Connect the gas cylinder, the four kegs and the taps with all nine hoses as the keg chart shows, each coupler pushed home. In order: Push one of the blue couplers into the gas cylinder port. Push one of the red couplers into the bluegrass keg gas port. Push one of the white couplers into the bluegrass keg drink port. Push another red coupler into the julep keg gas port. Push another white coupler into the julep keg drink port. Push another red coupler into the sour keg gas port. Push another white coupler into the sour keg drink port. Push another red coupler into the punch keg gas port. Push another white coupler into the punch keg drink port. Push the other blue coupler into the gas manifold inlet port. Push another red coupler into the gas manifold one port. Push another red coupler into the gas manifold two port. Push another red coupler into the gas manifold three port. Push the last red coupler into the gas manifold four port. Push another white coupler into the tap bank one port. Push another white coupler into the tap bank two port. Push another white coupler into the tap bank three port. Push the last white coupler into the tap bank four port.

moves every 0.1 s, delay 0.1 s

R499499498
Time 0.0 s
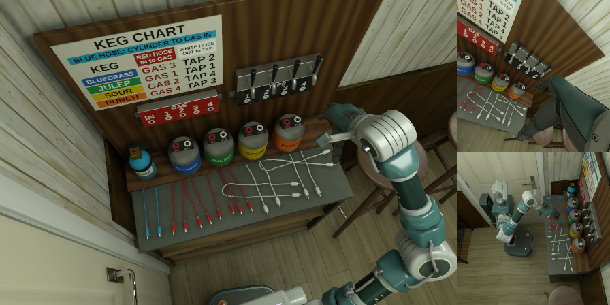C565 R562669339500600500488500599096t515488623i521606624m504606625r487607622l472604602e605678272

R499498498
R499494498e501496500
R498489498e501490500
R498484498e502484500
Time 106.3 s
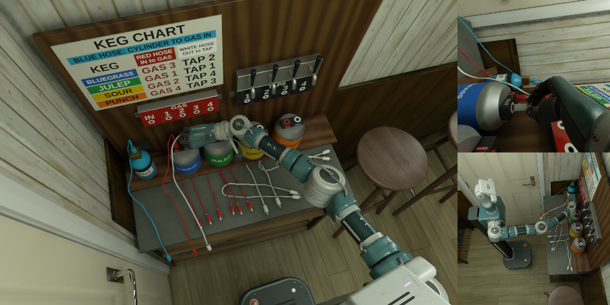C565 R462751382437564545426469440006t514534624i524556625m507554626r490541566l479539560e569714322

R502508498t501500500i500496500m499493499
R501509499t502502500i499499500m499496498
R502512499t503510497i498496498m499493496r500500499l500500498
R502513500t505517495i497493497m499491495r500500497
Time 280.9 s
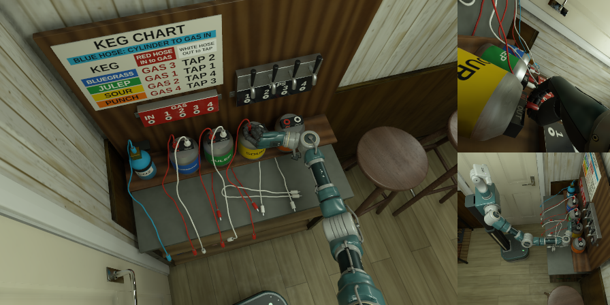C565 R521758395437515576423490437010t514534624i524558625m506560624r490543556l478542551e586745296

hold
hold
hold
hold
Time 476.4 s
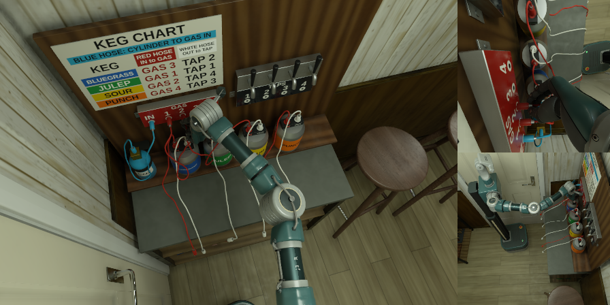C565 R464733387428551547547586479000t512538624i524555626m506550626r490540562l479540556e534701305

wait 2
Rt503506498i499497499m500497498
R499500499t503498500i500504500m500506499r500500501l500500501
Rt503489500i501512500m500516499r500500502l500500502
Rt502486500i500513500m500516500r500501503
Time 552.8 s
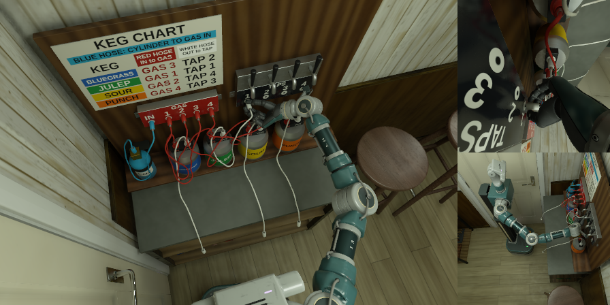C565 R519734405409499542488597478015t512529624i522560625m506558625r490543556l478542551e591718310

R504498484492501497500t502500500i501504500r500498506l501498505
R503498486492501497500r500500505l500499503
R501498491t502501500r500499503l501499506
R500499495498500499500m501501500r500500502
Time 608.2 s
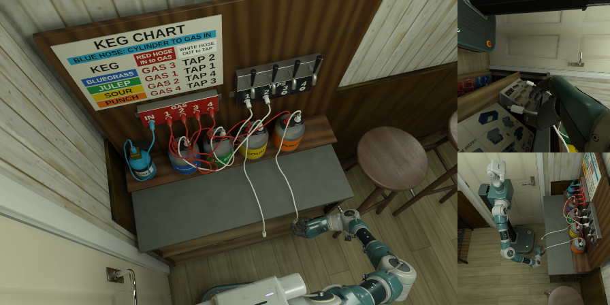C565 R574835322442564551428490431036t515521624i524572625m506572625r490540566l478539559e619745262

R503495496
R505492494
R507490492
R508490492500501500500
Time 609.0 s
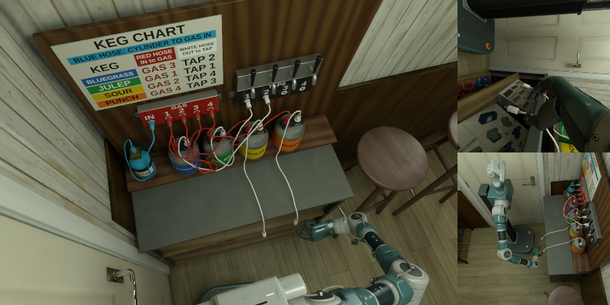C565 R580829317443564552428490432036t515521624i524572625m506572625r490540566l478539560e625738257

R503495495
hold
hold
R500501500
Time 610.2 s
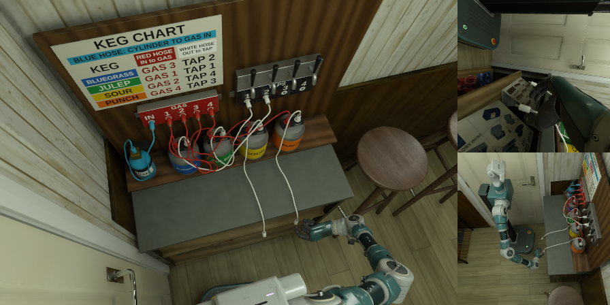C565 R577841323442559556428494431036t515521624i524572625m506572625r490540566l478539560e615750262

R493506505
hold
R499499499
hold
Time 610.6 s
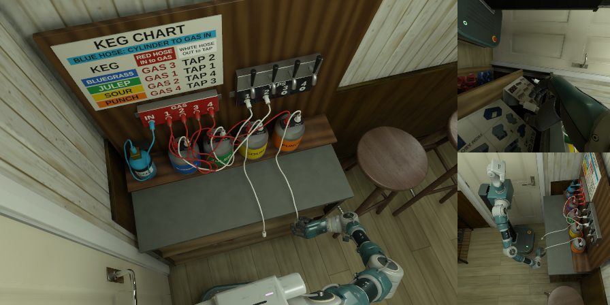C565 R576842324442560556428494431036t515521624i524572625m506572625r490540566l478539560e613752264

hold
hold
R500501499t500504500i500495500m500495500
hold
R499501500t500504500i500495500m500495500
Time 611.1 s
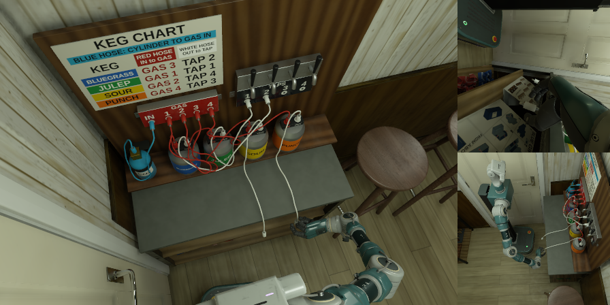C565 R576843324442560556428494431030t515524624i524569625m506569625r490540566l478539560e613752264

Rt500503500i500495500m500495500
Rt500503500i500495500m500495500
Rt500503500i500495500m500495500
Rt500503500i500495500m500495500
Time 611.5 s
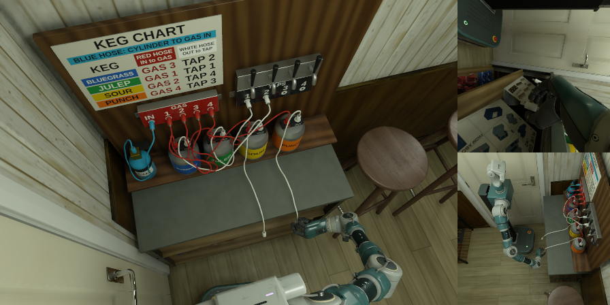C565 R575843324442560556428494431022t515527624i524564625m506564625r490540566l478539560e613752264

Rt500503500i500495500m500495500
Rt500504500i500495500m500495500
Rt500504500i500494500m500495500
Rt499499500i500494500m500499500
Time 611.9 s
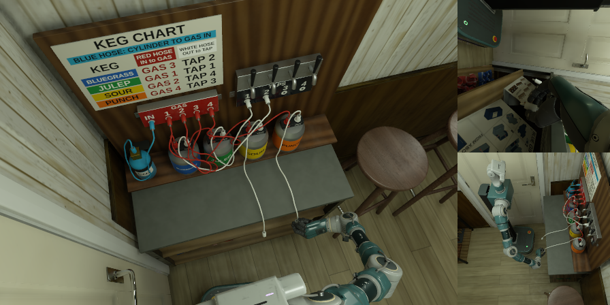C565 R575843324442560556428494431013t516530624i524557626m507558626r490540566l478539560e613752264

Rt500501500i500499500m500499500
Rt500507498i499498498m500497498r500500499l501500499
Rt501514496i499497498m499494497r500500497l501501498
Rt502515496i499495498m499493497l501501497
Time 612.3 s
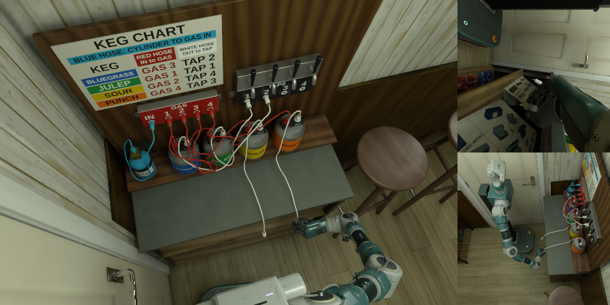C565 R575843324442560556428494431011t515531624i524556625m506557625r490540565l479539559e613752264

Rr500500497
R499497498t501515496i498492498m500492497r500500497l500500498
R500488497t501517495i498491497m500491496r500500497l500500498
R500477496t501517494r500500497l500500498
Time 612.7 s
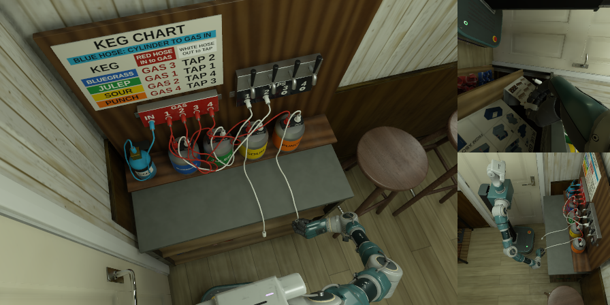C565 R575842324442560556428494431010t516532624i524556626m506557626r490540562l479540556e614751263

R500463496t501518494i498491496m499491495r500500497l501501498
R500454495l500501498
R500449495501499500500r500501497l500501498
R500449496503498500500
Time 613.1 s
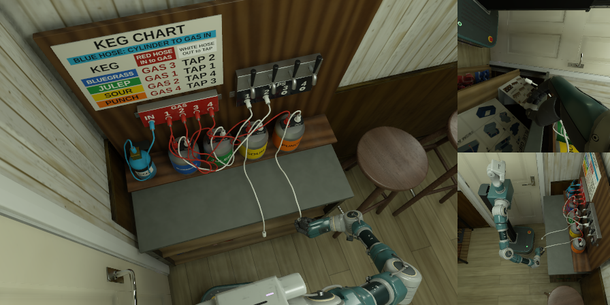C565 R576825322442560556428495431010t515532624i524556625m506557625r490541558l479541553e625737258

R500448498506496499500
R499449498509493498500r499501499l500501499
R498449499512491497500
R498451499514490497500
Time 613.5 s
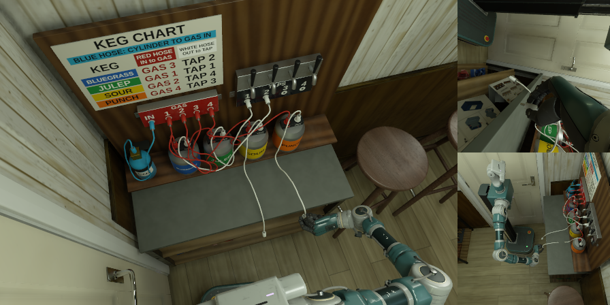C565 R576806322440556557433503426010t515532624i524556625m506557625r490542557l478541552e632721254

R499453500516489496500r500502499l500500499
R499457499516489496500
R498459500516489496500
R498462501516489496500
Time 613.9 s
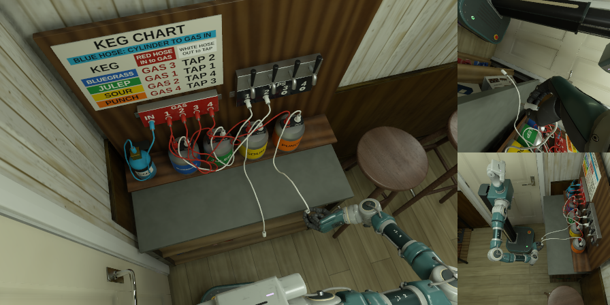C565 R575787322435547559445524420010t515532624i524556625m506557625r490543556l478542551e635706251

R498463502516489496500
R498464503516489496500
R497465506516489495500
R497466509517489495500
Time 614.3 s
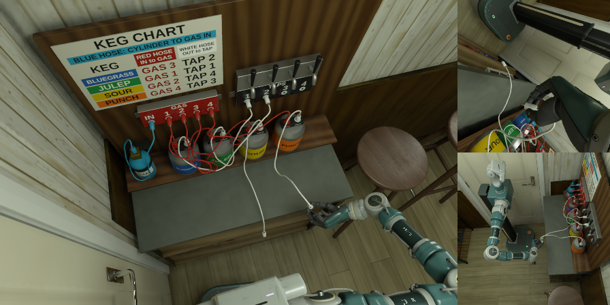C565 R574770324428538558462548421010t515532624i524556625m506557625r490543556l478542551e636696249

R496468511516490496500
R496469514516490496500
R496471517516489496500
R495472519516489496500
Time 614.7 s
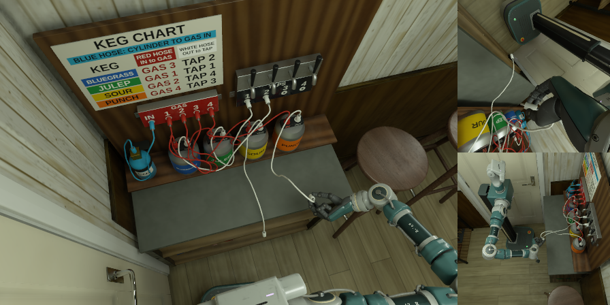C565 R573759329422531555475565428010t515532624i524556625m506557625r490543556l478542551e636694248

R494474522516490495500
R494475525517490495500
R493476528517490495500
R493478530516490496500
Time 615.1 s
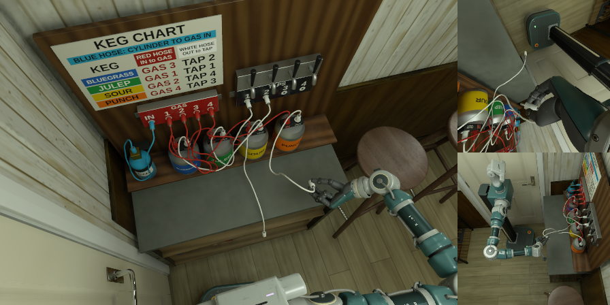C565 R571747340416524548492583445010t515532624i524556625m506557625r490543556l478542551e635703252

R492479532516490496500e491532526
R492481535517490495500e488529530
R491482537517491495500
R491483538516491495500
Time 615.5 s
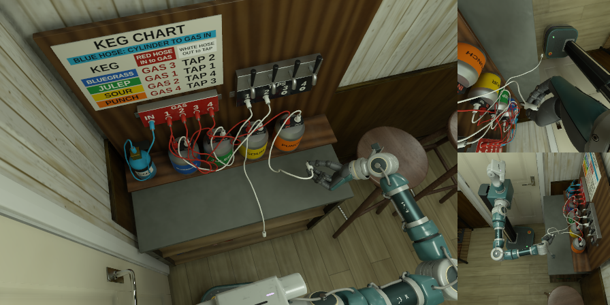C565 R568739354411520540505594465010t515532624i524556625m506557625r490543556l478542551e631716264

R491483541516490495500
R490483544517490495500
R488486546516491496500
R488489547514493496500
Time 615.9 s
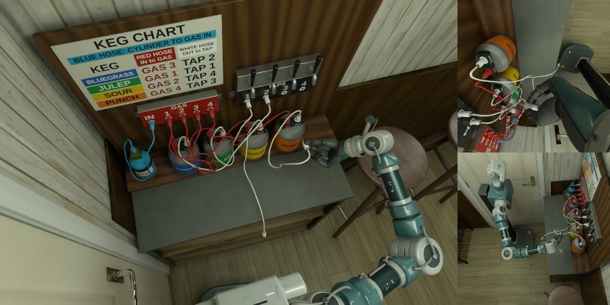C565 R566733370407518532514598486010t515532624i524556625m506557625r490543556l478542551e621722282

R487496548509495497500
R487502548506498498500
R486507548
R487507546501501500500
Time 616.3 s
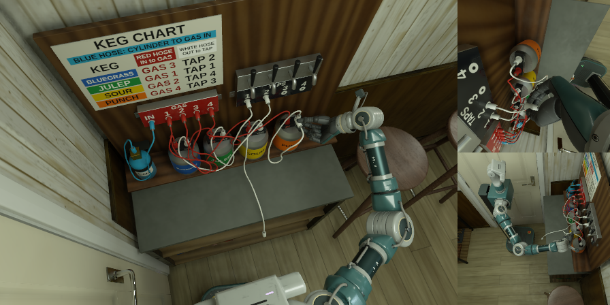C565 R560733393406518528518598499010t515532624i524556625m506557625r490543556l478542551e606721299

R488505539
R490502530
R495501516
hold
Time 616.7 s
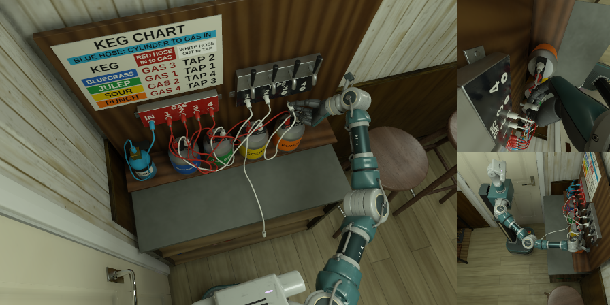C565 R557734406406518528518598498010t515532624i524555625m506557625r490543556l478542551e593716310

hold
R500499498
hold
Rm500492497
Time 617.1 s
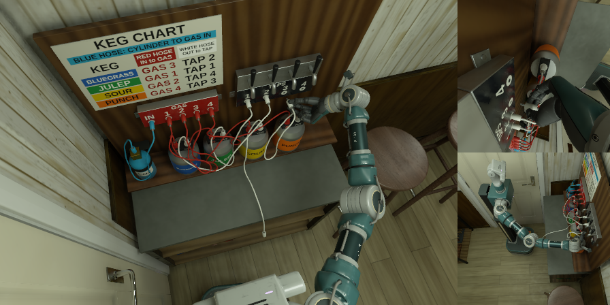C565 R557734406406518528518598498010t515532624i524555625m506557625r490543556l478542551e593716310

hold
hold
hold
hold
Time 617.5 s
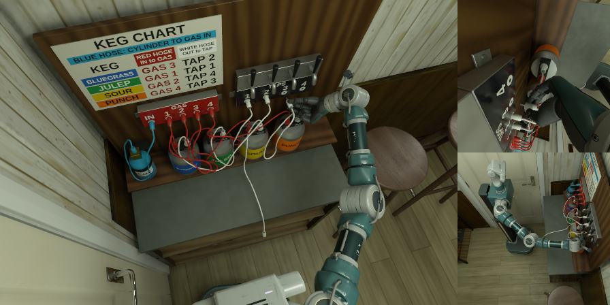C565 R557734406406518528518598498010t515532624i524555625m507557626r490543556l478542551e593716310

R497499502502501500500
R495500506503503500500
R494500509503503501500
R494500508
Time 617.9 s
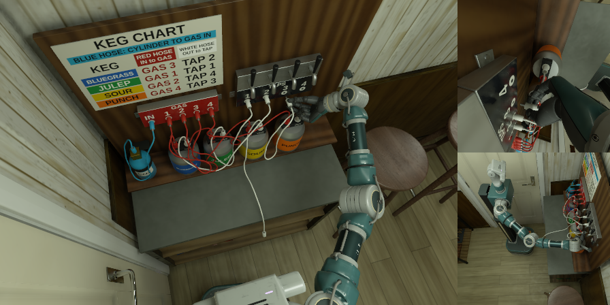C565 R556734408406517531518598500010t515532624i524555625m507557626r490543556l478542551e592716310

R496499505501501500500
R497499500
hold
Rt503518494i498492497m499491496
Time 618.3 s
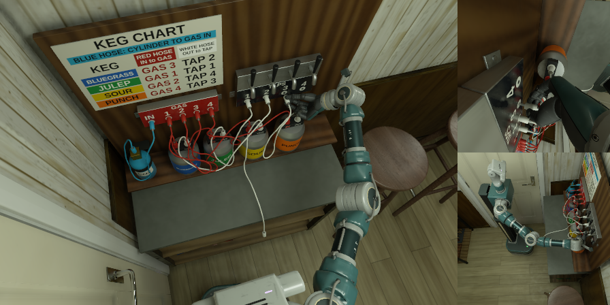C565 R555734411407516532518598501010t515532624i524555625m507557626r490543556l478542551e591715311

hold
hold
hold
hold
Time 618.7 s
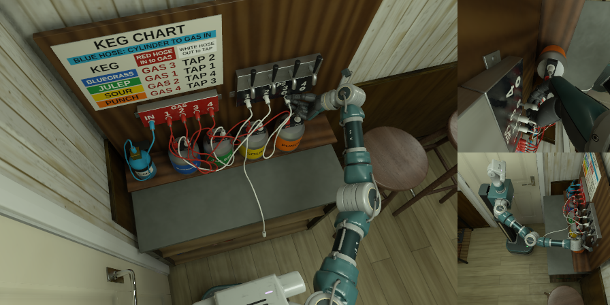C565 R555734411407516532518598501010t515532624i523556625m507557626r490543556l478542551e591715311

hold
R498499499
R497498502500501500500
R497498504
R497498503
R498499501
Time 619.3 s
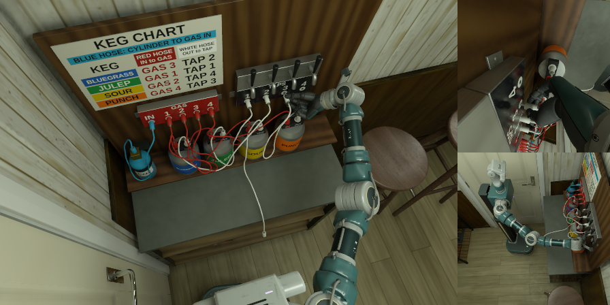C565 R555734412407516533518598501010t515532624i523556625m507557626r490543556l478542551e589714313

hold
hold
hold
hold
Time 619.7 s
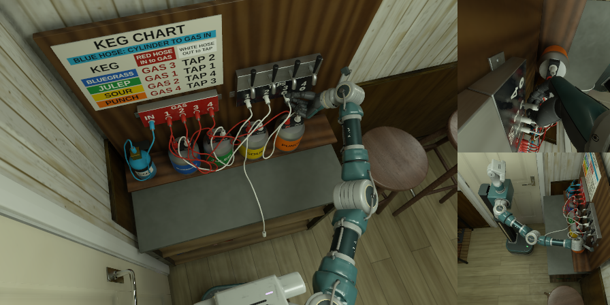C565 R555734413407516533518598501010t514532624i523556625m506557626r490543556l478542551e588713313

hold
hold
hold
Rt504518494m499490495
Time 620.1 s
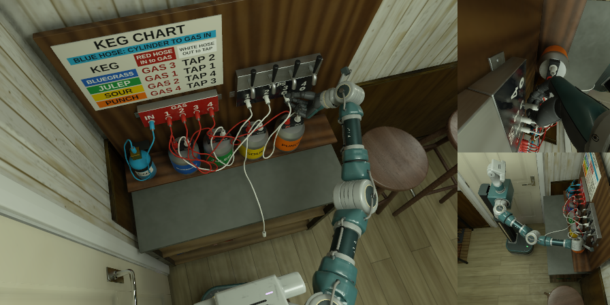C565 R555734413407516533518598501010t514532624i523556625m506557626r490543556l478542551e588713313

hold
R497499500
R497499501
R497499502
